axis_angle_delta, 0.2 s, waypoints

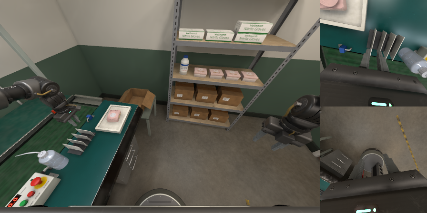R 336 -447 308, 0 0 -100, -60 -80 0, 56. L 538 544 171, -1 0 -100, -98 18 1, 20. Base. Head 0 46. Camera 131 0 741, 70 0 -72, 0 -100 0

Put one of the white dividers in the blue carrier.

right position: 0.0 0.0 0.0
left position: 0.1 0.7 -3.8; rotation: 0.04 -0.84 -0.54 0.7
